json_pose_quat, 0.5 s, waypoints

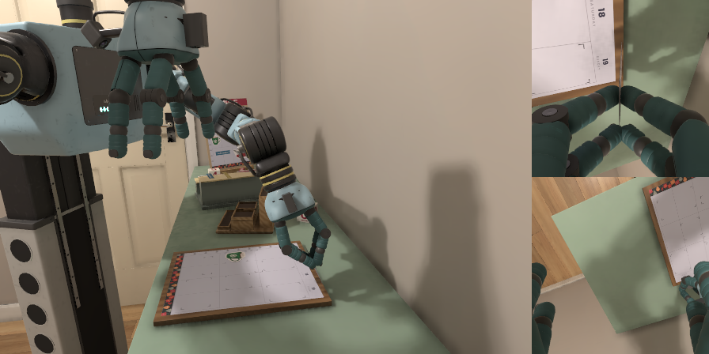R 401 -284 322, 0 0 -100, 0 100 0, 112, tips 19 -66 131, 19 66 131, -19 66 131, -19 -66 131. L 541 -103 84, 40 -13 -91, 88 33 34, 0, tips 19 5 130, 19 -6 131, -19 -4 131, -19 7 131. Base. Camera 597 -616 367, -24 94 -26, 97 24 -3
{"right": {"position": [0.401, -0.284, 0.322], "rotation": [0.001, 0.000, -1.000, 0.000], "gripper": 0.112, "thumb": [0.019, -0.066, 0.131], "index": [0.019, 0.066, 0.131], "middle": [-0.019, 0.066, 0.131], "ring": [-0.019, -0.066, 0.131]}, "left": {"position": [0.541, -0.103, 0.084], "rotation": [0.202, 0.575, 0.790, 0.067], "gripper": 0.000, "thumb": [0.019, 0.005, 0.130], "index": [0.019, -0.006, 0.131], "middle": [-0.019, -0.004, 0.131], "ring": [-0.019, 0.007, 0.131]}, "base": [0.000, 0.000, 0.000]}

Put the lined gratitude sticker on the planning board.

{"right": {"position": [0.400, -0.283, 0.322]}, "left": {"position": [0.497, -0.130, 0.051], "rotation": [0.152, 0.565, 0.811, -0.009], "thumb": [0.019, -0.004, 0.126], "index": [0.019, 0.008, 0.123], "middle": [-0.019, 0.012, 0.122], "ring": [-0.019, -0.008, 0.123]}}
